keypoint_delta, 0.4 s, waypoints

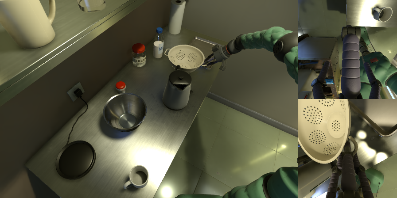R 369 713 792, -53 82 23, 72 29 64, 24. L -95 427 -106, 0 100 0, 4 0 100, 102. Camera 822, 1 82 58, 100 -1 0

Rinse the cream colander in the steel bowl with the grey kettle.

R497504501517507514482493484 L500500500500500500500500500
